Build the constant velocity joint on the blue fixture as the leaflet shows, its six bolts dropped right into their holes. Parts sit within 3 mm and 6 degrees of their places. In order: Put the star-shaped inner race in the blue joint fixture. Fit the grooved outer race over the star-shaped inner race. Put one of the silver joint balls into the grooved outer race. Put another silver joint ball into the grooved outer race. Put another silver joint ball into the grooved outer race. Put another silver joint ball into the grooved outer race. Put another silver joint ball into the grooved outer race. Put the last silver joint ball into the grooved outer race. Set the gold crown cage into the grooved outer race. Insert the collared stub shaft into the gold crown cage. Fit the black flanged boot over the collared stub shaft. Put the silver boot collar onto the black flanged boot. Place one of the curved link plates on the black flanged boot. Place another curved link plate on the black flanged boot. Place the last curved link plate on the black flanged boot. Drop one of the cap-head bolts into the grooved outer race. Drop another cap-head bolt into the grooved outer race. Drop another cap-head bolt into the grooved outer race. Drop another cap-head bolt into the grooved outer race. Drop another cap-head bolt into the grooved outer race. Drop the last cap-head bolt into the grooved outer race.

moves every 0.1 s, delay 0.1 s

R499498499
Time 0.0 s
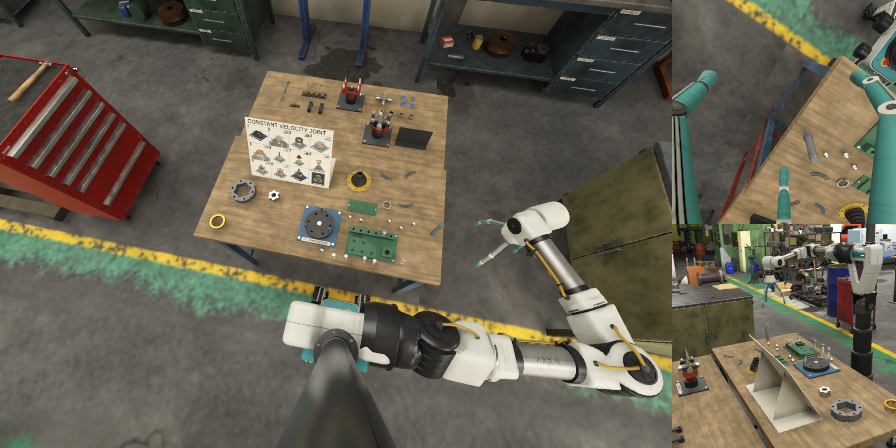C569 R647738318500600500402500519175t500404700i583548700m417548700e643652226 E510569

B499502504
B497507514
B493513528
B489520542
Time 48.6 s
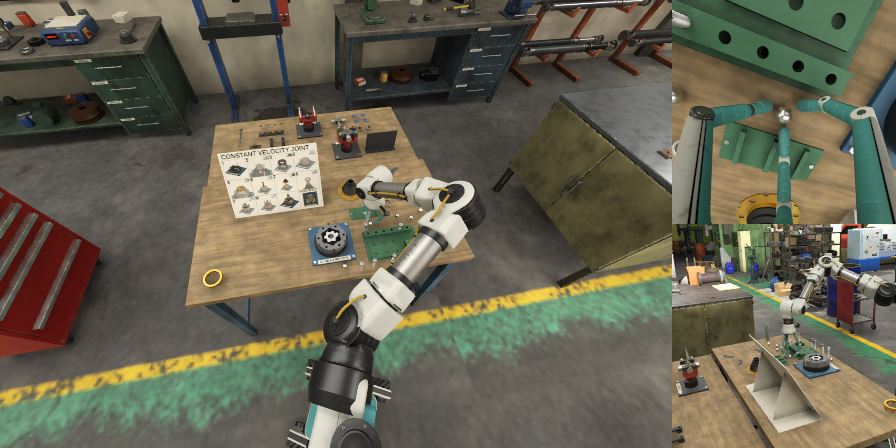C557 R540743413500600500400500500028t500481700i518511699m482511700e573620340 E424556

Rt500502500i499499500m501499500
Rt500504499i497498499m504498499
Rt500510497i489494496m511493496
Rt500515495i482490493m518489493
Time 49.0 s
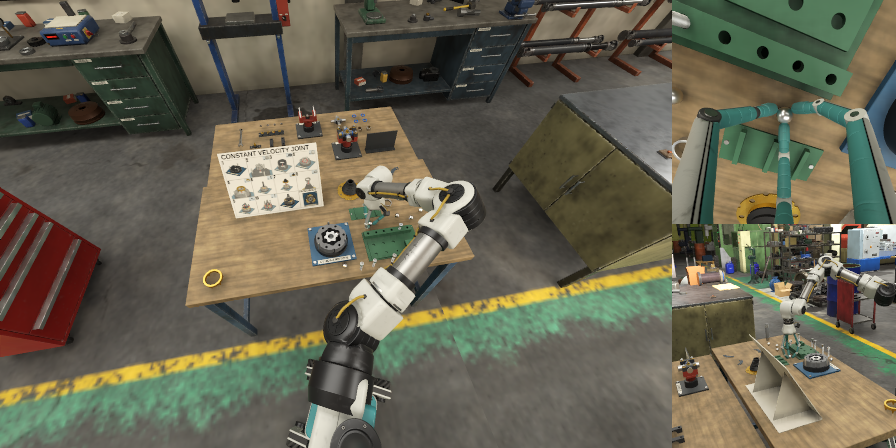C557 R540743413500600500400500500019t500485699i514508699m486508699e573620340 E424556

Rt500515494i481489492m519488492
Rt500514495m519489492
hold
hold
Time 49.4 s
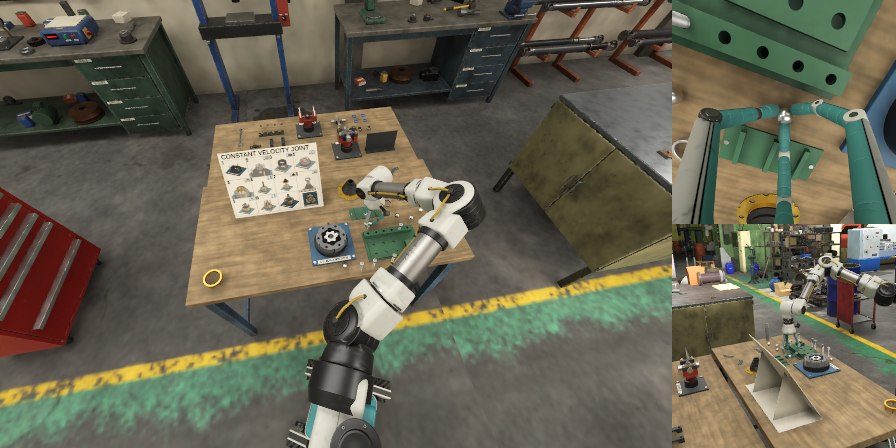C557 R540743413500600500400500500017t500487698i513508699m487508699e573620340 E424556

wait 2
R499489498500499500500
R497478496
R489466490500498500500
R479459483500496500500
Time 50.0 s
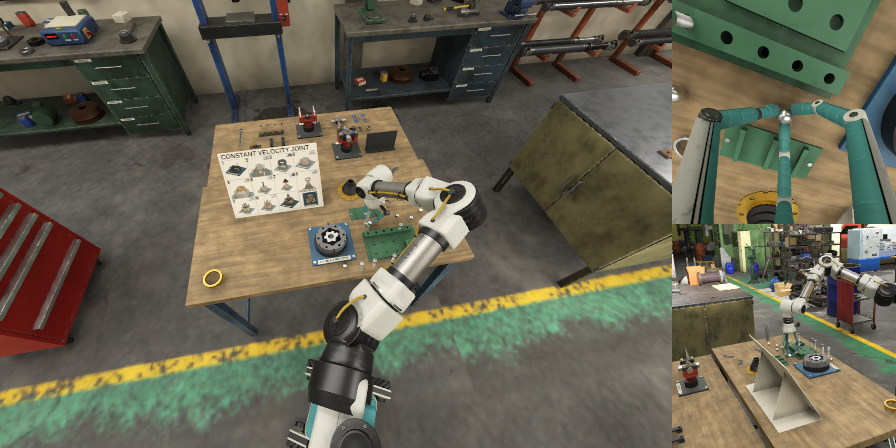C557 R539739412500600500400500500017t500487698i513508699m487508699e574618338 E424556

R467459474500495500500
R458464468500494500500
R453472463500493500500e498490494
R450477461500493500500
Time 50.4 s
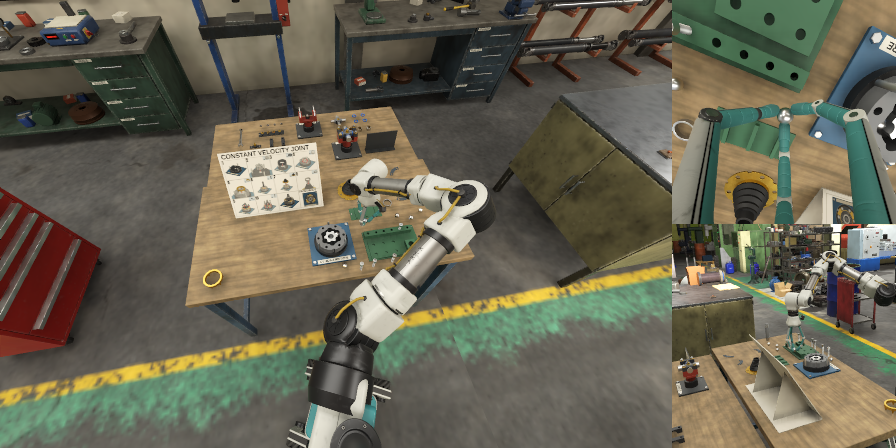C557 R529727405500600500400500494017t500487698i513508699m487508699e574612333 E424556

R448481460499493500500
R448485460499494500500
R452494463499494500500
R460504468500495501500
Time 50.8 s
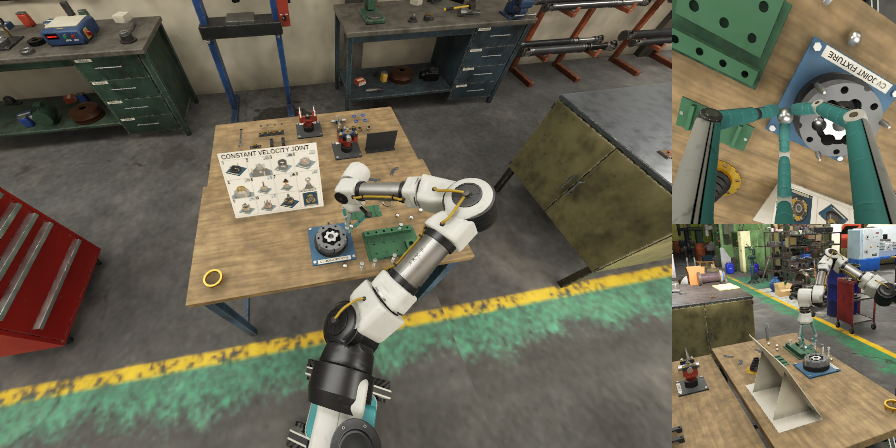C557 R513722392501600500401501487017t500487698i513508699m487508699e572609334 E424556

R472514477500496501500
R484519486
R493515493
R498509497
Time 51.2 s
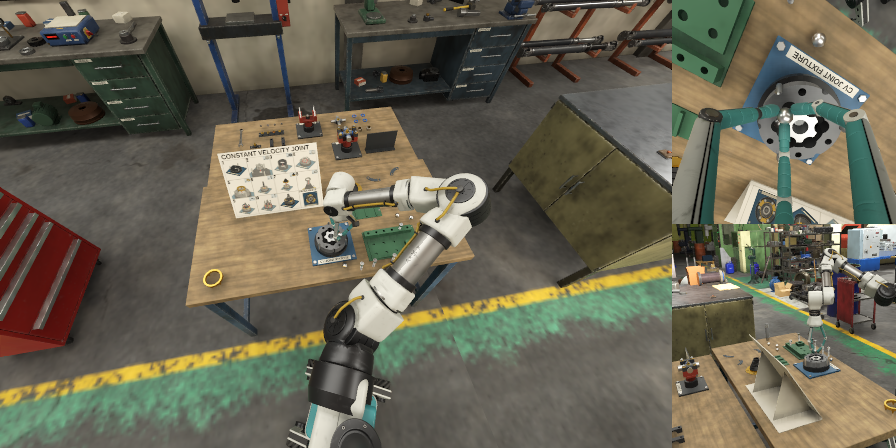C556 R504726386501600500402501482017t500487698i513508699m487508699e570610337 E424556

hold
hold
R500499499
hold
